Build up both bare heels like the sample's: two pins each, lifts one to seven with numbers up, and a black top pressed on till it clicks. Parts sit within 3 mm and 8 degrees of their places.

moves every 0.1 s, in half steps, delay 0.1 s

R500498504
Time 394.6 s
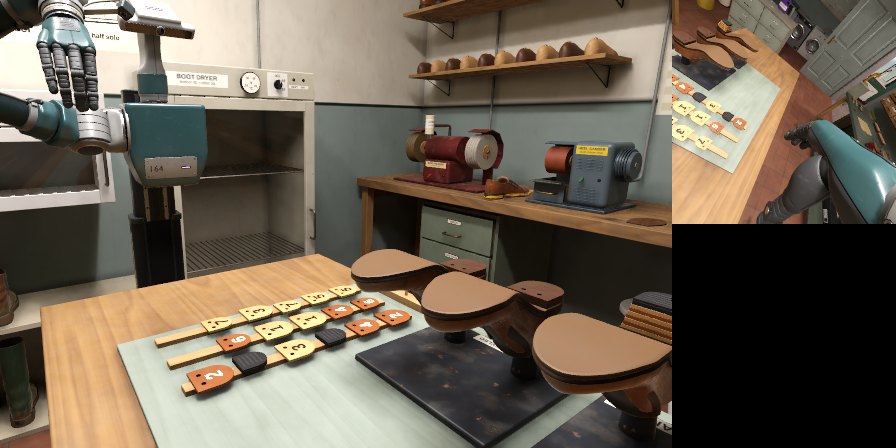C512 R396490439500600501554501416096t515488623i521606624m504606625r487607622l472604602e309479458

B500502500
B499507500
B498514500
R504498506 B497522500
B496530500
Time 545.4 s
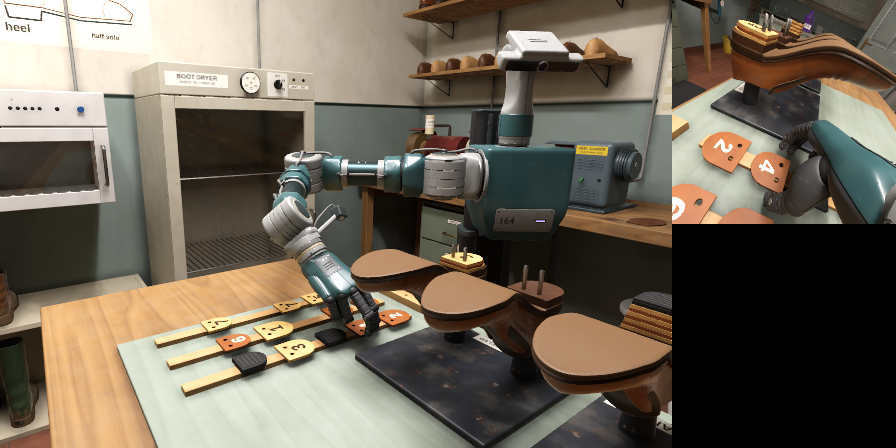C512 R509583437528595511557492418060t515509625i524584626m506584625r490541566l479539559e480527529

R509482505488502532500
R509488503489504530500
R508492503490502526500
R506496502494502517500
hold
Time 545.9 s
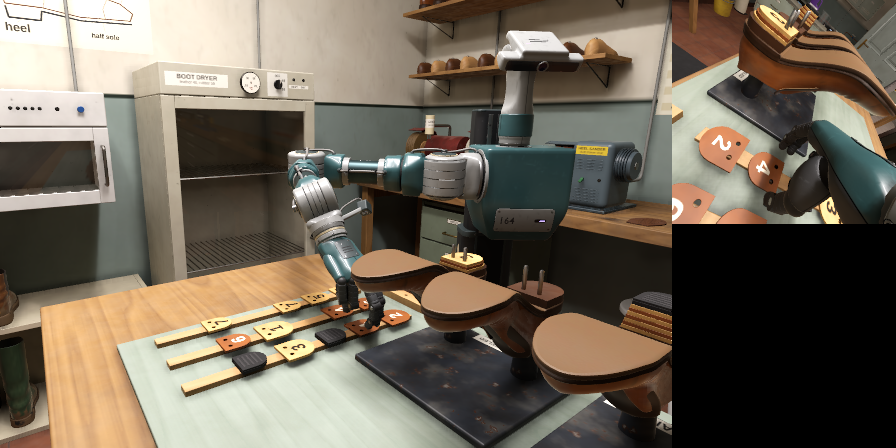C512 R510580437503600501557500418060t515509625i524584626m506584625r490541566l479539559e481525535

R502500501
hold
R502502501
R502516501
R500532500
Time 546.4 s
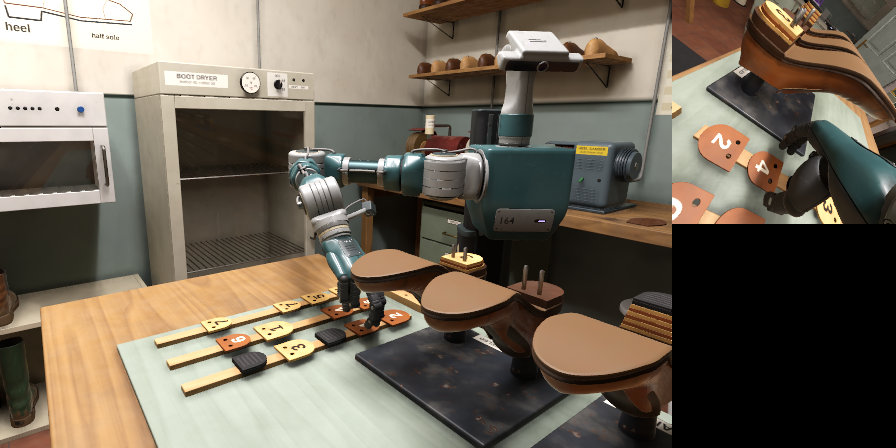C512 R510580437500600500556500417060t515509625i524584626m506584625r490541566l479539559e482525535

R500532500
R502520501
R502510501
hold
hold
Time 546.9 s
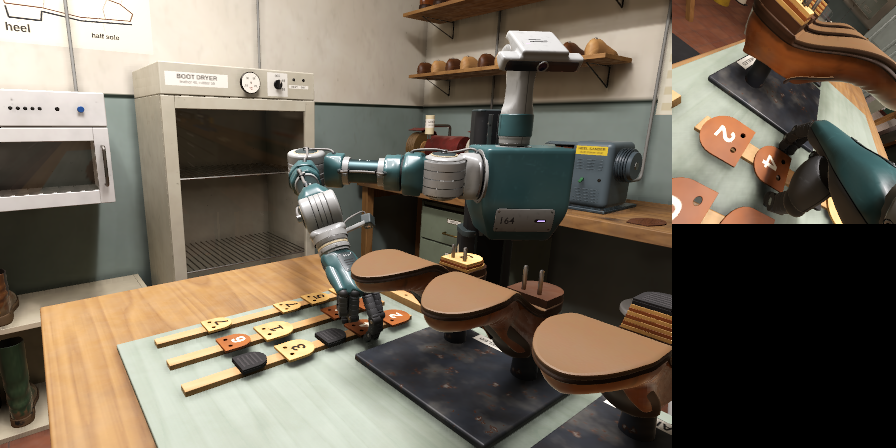C512 R509586437500600500556500417060t515509625i524584626m506584625r490541566l479539559e481525534

hold
Rt500504500i500495500m500495500
hold
Ri500495500m500495500
Rt499504500i500497500m500497500
hold
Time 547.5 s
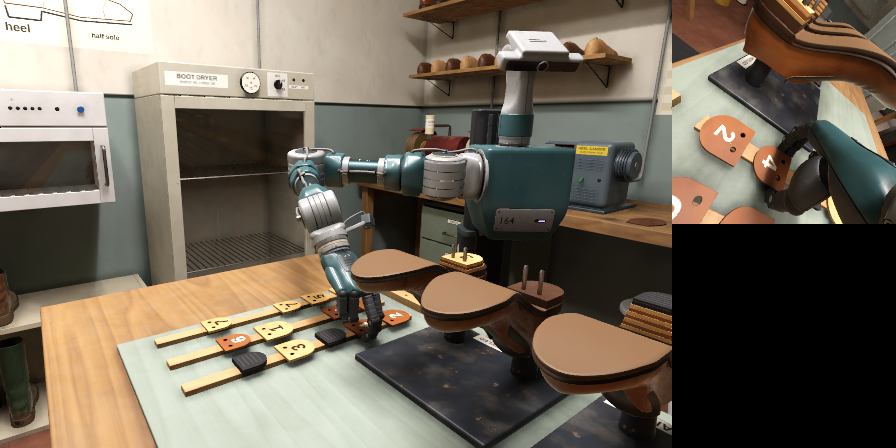C512 R509586437500600500556500417052t516512625i524579626m506579625r490541566l479539559e481525534

Rt500500499i500499500
Rt501505499i500497499m500497499r500500499l500500499
Rt501511499i500494499m500495499r500500497l500500497
Rt501514498i499493499m500494498
Rm500494499r500500497
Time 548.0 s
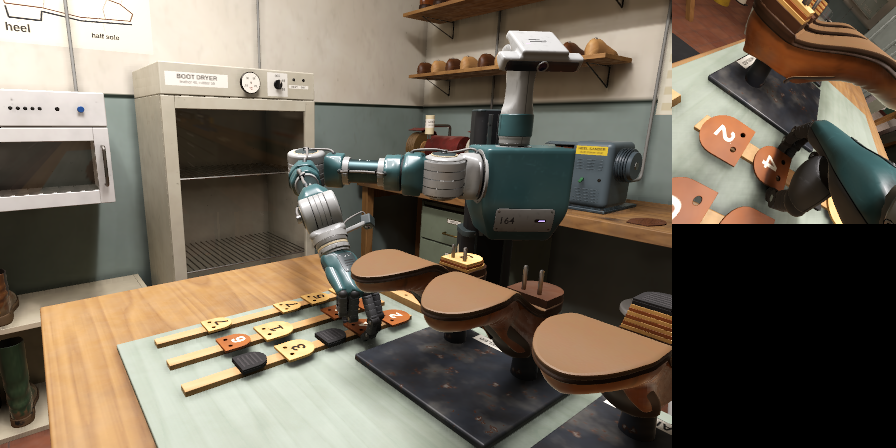C512 R509586437500600500556500417048t515514624i524577625m507578625r490541564l479539558e481525534

Rt501515498i499492499m499492499r500500497l501501498
Rt501513498l501501498
R504490501m500493499r500500497l501501498
R504472501t500512499i500493500l500500498
R503450503t500511499i500494500m500495499r500501497l500500498
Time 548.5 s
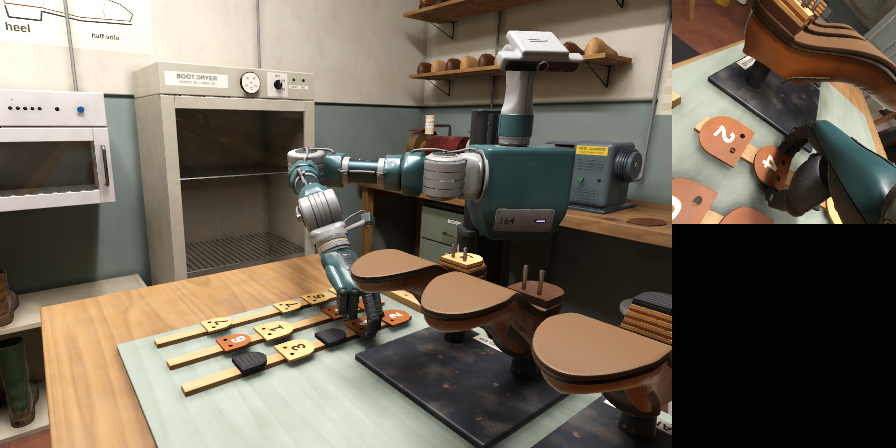C512 R509585437500600500556500417047t516515624i523577625m506577625r490541560l479540554e481525534

R507434505t500509499i500495499l500500498e501508509
R514416507t500508499i500496499m500496499r500501498l500501498
R522402510t500506500i500497500m500497500r499501499l500501499
R527394512t500506500r499501500l500501500
R531392509l500500501
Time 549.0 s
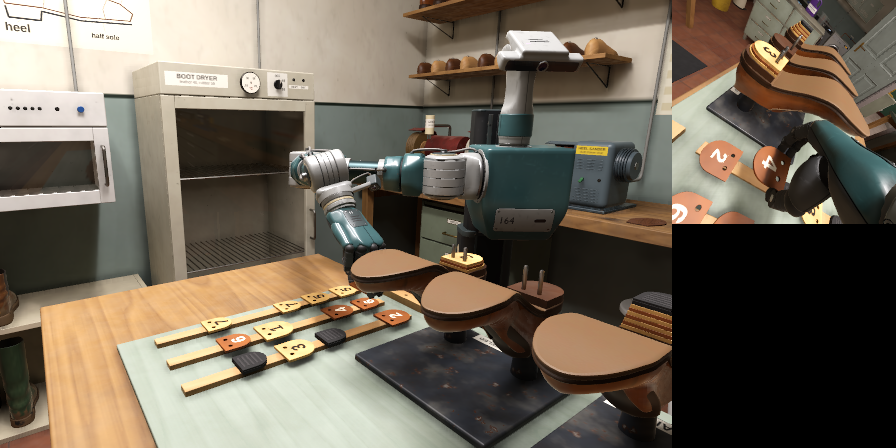C512 R512564438500600500556500417048t515514624i524577626m506577625r490542557l478541552e482526536

R542398501m500497499r500500501
R557408485
R567430467t501505499i499498499m500498499r500500501l501499501
R570458454r500500502l501499502
R564480453
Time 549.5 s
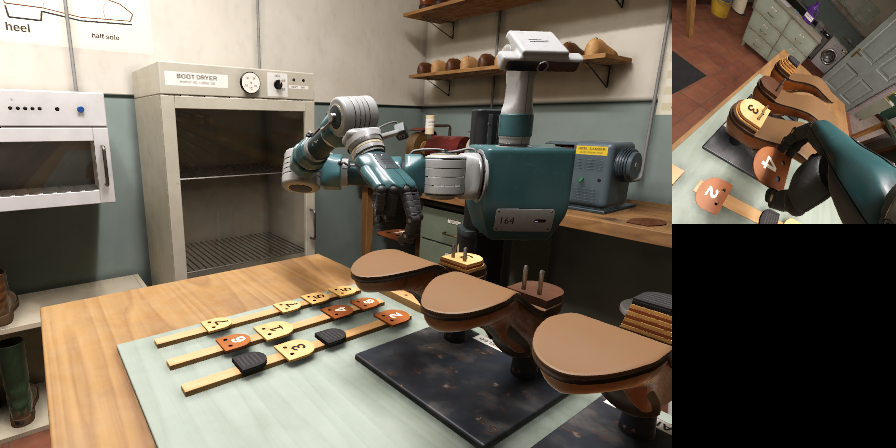C512 R525541434499600500556500417049t515513624i524577625m507577625r490542559l479540553e479525523

R552494462t500510499i500496499m500496499
R534500476t500514499i500493500m500494499r500500498l500501499
R516500491498500499500t501515498m500493498l500501498
Ri499492499r500501497
Rt501512499i499493499m499494499l500501498
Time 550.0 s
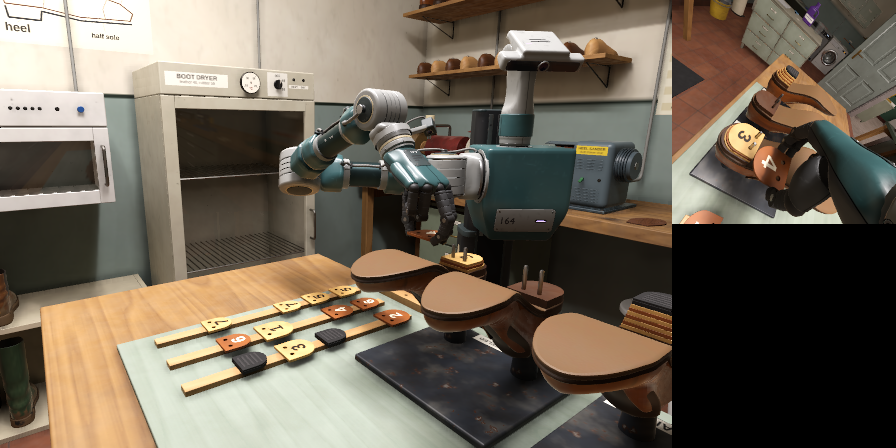C512 R535540427499600500556500417047t515515624i524577626m507577625r490542559l478541553e479524508

Rt500509499i500495499m499495499r500501498
R510500502t500507500i500496500m500497500r500500499
R523500500t500506500i500497500r500500501l501500501
R540502500501498498500l501499501
R553504500r500499502l501499502
